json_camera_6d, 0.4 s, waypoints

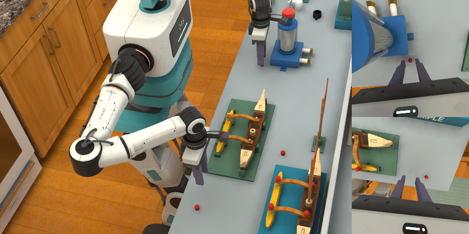R 81 183 1600, 14 67 73, -32 73 -61, 36. L 334 -229 1998, 13 68 72, -27 73 -63, 36. Base. Camera 1368, -14 -68 -72
{"right": {"position": [0.081, 0.183, 1.600], "rotation": [0.938, 0.145, -0.315, -0.317, 0.727, -0.610], "gripper": 0.036}, "left": {"position": [0.334, -0.229, 1.998], "rotation": [0.954, 0.109, -0.281, -0.270, 0.725, -0.634], "gripper": 0.036}, "base": [0.000, 0.000, 0.000]}

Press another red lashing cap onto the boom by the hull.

{"right": {"position": [0.060, 0.251, 1.576], "rotation": [0.938, 0.145, -0.316, -0.319, 0.721, -0.616], "gripper": 0.036}, "left": {"position": [0.334, -0.229, 1.998], "rotation": [0.953, 0.109, -0.281, -0.270, 0.726, -0.633], "gripper": 0.036}, "base": [0.000, 0.000, 0.000]}
